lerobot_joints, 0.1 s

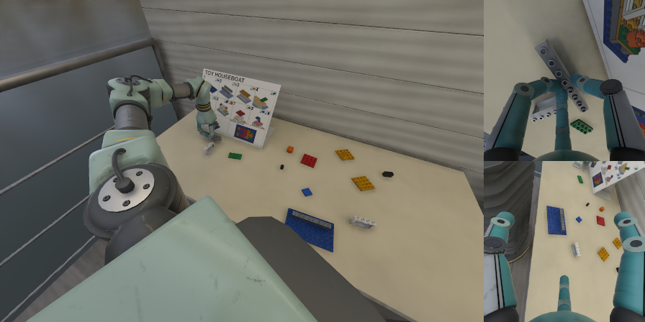R joints 47 59 -22 118 -89 99 -157, 385 -187 275, -4 82 -56, 100 3 -2, 142, tips 0 -82 147, 71 41 147, -71 41 147. L joints 89 81 -107 71 -109 86 -15, 384 654 41, 0 0 -100, 93 36 0, 9, tips 0 18 146, 6 -8 142, -5 -8 142. Torso joints 284. Base. Camera 76 59 577, 44 49 -75, 75 -67 0
{"right_j1.pos": 47.3, "right_j2.pos": 58.6, "right_j3.pos": -22.2, "right_j4.pos": 118.0, "right_j5.pos": -88.9, "right_j6.pos": 99.2, "right_j7.pos": -156.9, "right_grip.pos": 100, "right_thumb_x.pos": 0.0, "right_thumb_y.pos": -81.8, "right_thumb_z.pos": 146.7, "right_index_x.pos": 70.7, "right_index_y.pos": 40.8, "right_index_z.pos": 146.7, "right_middle_x.pos": -70.7, "right_middle_y.pos": 40.8, "right_middle_z.pos": 146.7, "left_j1.pos": 89.0, "left_j2.pos": 81.0, "left_j3.pos": -107.1, "left_j4.pos": 70.8, "left_j5.pos": -109.2, "left_j6.pos": 86.4, "left_j7.pos": -15.2, "left_grip.pos": 6, "left_thumb_x.pos": 0.0, "left_thumb_y.pos": 18.1, "left_thumb_z.pos": 146.0, "left_index_x.pos": 5.8, "left_index_y.pos": -7.8, "left_index_z.pos": 141.9, "left_middle_x.pos": -5.2, "left_middle_y.pos": -7.8, "left_middle_z.pos": 142.2, "t1.pos": 284.2, "forward.pos": 0.0, "left.pos": 0.0, "turn_left.pos": 0.0}

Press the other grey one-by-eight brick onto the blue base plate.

{"right_j1.pos": 47.2, "right_j2.pos": 58.7, "right_j3.pos": -22.2, "right_j4.pos": 118.0, "right_j5.pos": -88.9, "right_j6.pos": 99.2, "right_j7.pos": -156.9, "right_grip.pos": 100, "right_thumb_x.pos": 0.0, "right_thumb_y.pos": -81.8, "right_thumb_z.pos": 146.7, "right_index_x.pos": 70.7, "right_index_y.pos": 40.8, "right_index_z.pos": 146.8, "right_middle_x.pos": -70.7, "right_middle_y.pos": 40.8, "right_middle_z.pos": 146.8, "left_j1.pos": 90.3, "left_j2.pos": 83.4, "left_j3.pos": -106.2, "left_j4.pos": 80.2, "left_j5.pos": -114.7, "left_j6.pos": 84.8, "left_j7.pos": -6.2, "left_grip.pos": 0, "left_thumb_x.pos": 0.0, "left_thumb_y.pos": -3.6, "left_thumb_z.pos": 134.2, "left_index_x.pos": -9.5, "left_index_y.pos": 6.1, "left_index_z.pos": 128.9, "left_middle_x.pos": 10.3, "left_middle_y.pos": 6.2, "left_middle_z.pos": 129.1, "t1.pos": 284.2, "forward.pos": 0.0, "left.pos": -0.1, "turn_left.pos": 0.0}
